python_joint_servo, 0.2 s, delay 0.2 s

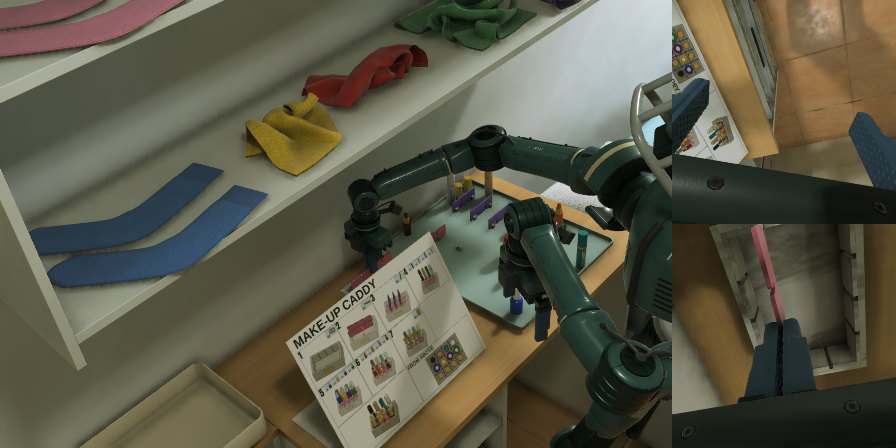R joints 76 64 -88 60 90 -78 -33, 491 -536 87, 0 1 -100, -49 87 1, 2. L joints 102 9 -76 100 -76 103 -86, 351 -33 330, 0 0 -100, 0 100 0, 110. Torso joints 402. Base. Camera 856 904 1362, -16 -78 -61, -95 28 -12
right.servo_j([1.322, 1.116, -1.535, 1.053, 1.578, -1.353, -0.581])
right.gripper.move(0.002)
left.servo_j([1.773, 0.159, -1.324, 1.745, -1.319, 1.805, -1.501])
left.gripper.move(0.110)
torso.move(0.402)
base.move(0.000, 0.000, 0.000)

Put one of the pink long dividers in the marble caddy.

right.servo_j([1.304, 1.108, -1.538, 1.045, 1.573, -1.336, -0.579])
right.gripper.move(0.000)
